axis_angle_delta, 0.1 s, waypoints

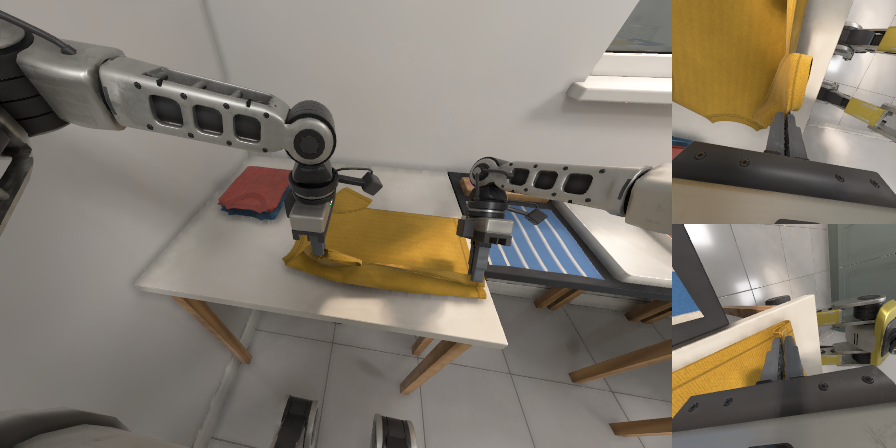R 424 -230 35, -64 0 -77, -77 -1 64, 5. L 378 90 118, -3 0 -100, -100 -2 3, 3. Base. Camera 120 14 439, 70 12 -70, 17 -99 0

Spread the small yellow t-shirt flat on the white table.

right rotation: -0.44 -0.90 0.03 0.4; gripper: 0.6
left position: -0.7 0.0 -0.1; rotation: -0.13 -0.99 0.00 0.9; gripper: 0.0
base: 0.0 0.0 0.0
